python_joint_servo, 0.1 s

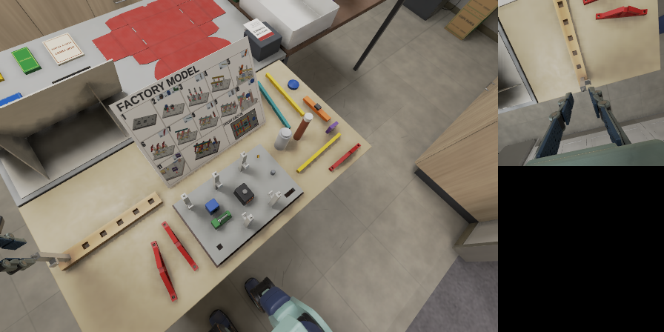R joints -40 46 -21 86 19 51 104, 538 253 180, 0 0 -100, -100 2 0, 38. Torso joints 455. Base. Camera 251 -55 741, 24 -32 -92, -63 -77 10
arm.servo_j([-0.702, 0.810, -0.361, 1.499, 0.339, 0.889, 1.817])
arm.gripper.move(0.038)
torso.move(0.455)
base.move(0.000, 0.000, 0.000)

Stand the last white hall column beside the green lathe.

arm.servo_j([-0.689, 0.815, -0.350, 1.511, 0.344, 0.875, 1.796])
